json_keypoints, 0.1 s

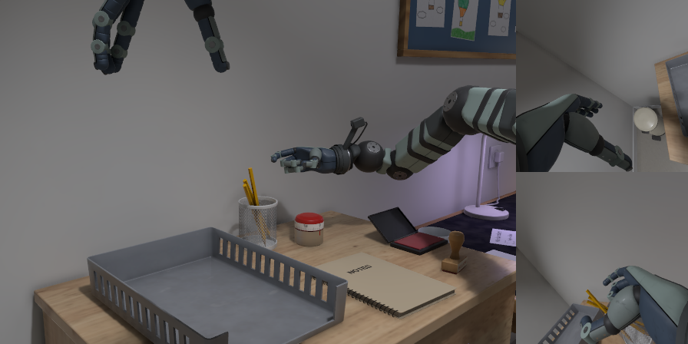R 456 -561 182, 52 85 -5, 85 -52 1, 41, tips 13 3 98, 13 76 98, 6 37 62, -8 34 55. L 562 -2 376, 0 0 -100, -100 0 0, 81, tips 13 10 103, 18 -89 104, 3 -89 105, -11 -90 102. Camera 445 464 372, 7 -98 -20, -100 -7 0
{"right": {"points": [393.5, -663.7, 188.4, 430.1, -545.6, 181.6, 481.9, -577.3, 182.1], "thumb": [12.9, 2.9, 98.0], "index": [12.6, 75.7, 98.0], "middle": [5.5, 36.9, 62.0], "ring": [-8.2, 33.7, 55.2]}, "left": {"points": [562.0, -1.8, 496.3, 511.4, -1.7, 376.4, 612.0, -1.5, 376.1], "thumb": [12.6, 10.3, 103.3], "index": [17.8, -89.0, 104.3], "middle": [3.4, -89.5, 105.3], "ring": [-10.6, -90.1, 102.1]}}

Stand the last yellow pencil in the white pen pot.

{"right": {"points": [370.2, -666.8, 197.7, 406.5, -548.6, 191.0, 458.6, -580.3, 191.4], "thumb": [12.6, 2.6, 98.3], "index": [12.7, 74.9, 97.2], "middle": [5.5, 37.0, 61.8], "ring": [-8.2, 34.0, 54.8]}, "left": {"points": [560.9, -2.2, 496.7, 510.6, -2.2, 376.7, 611.2, -2.0, 376.6]}}
